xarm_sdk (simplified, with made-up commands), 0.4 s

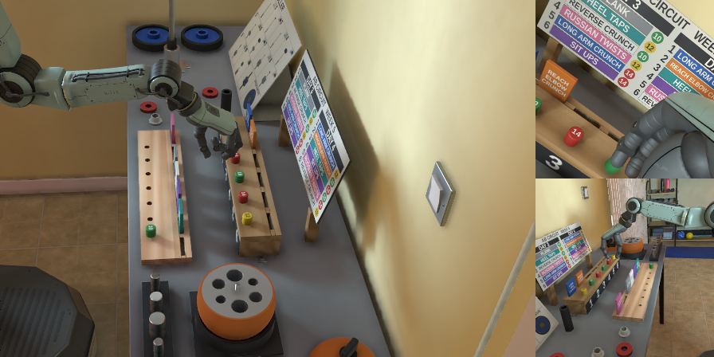R 656 28 159, 1 2 -100, 99 15 1, 25, tips 19 34 149, 31 78 150, 8 78 150, -14 48 80. Base. Camera 695 -1397 1254, 5 77 -63, 100 0 8
arm.set_servo_cartesian([656.2, 27.5, 159.2, 179.2, -0.8, 98.5])
arm.set_gripper_position(184)
arm.move_thumb(19.1, 34.2, 148.8)
arm.move_index(30.9, 78.3, 150.2)
arm.move_middle(8.5, 78.2, 149.9)
arm.move_ring(-13.7, 48.2, 79.7)
base.move(0.0, 0.0, 0.0)

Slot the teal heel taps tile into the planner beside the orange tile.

arm.set_servo_cartesian([608.6, -55.8, 148.5, 179.9, 0.0, 98.8])
arm.move_thumb(19.1, 34.3, 148.8)
arm.move_index(30.7, 77.7, 150.3)
arm.move_ring(-13.7, 48.4, 79.1)
base.move(-0.1, 0.0, 0.0)
